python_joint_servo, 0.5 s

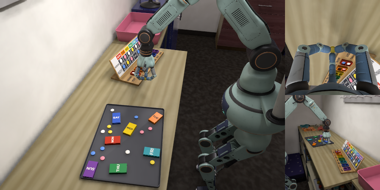R joints 0 30 101 1 41 22, 492 0 80, 0 1 -100, 92 -39 0, 12, tips 0 -14 132, 13 7 132, -12 6 132. Torso joints 272. Base. Camera 305 907 741, 17 -75 -64, -98 -22 0
arm.servo_j([0.005, 0.530, 1.754, 0.016, 0.713, 0.381])
arm.gripper.move(0.012)
arm.move_thumb(0.000, -0.014, 0.132)
arm.move_index(0.013, 0.007, 0.132)
arm.move_middle(-0.012, 0.006, 0.132)
torso.move(0.272)
base.move(0.000, 0.000, 0.000)

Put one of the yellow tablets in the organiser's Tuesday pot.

arm.servo_j([0.219, 0.652, 1.574, 0.050, 0.775, 0.146])
arm.gripper.move(0.000)
arm.move_thumb(0.000, -0.012, 0.130)
arm.move_index(0.010, 0.006, 0.130)
arm.move_middle(-0.008, 0.004, 0.130)
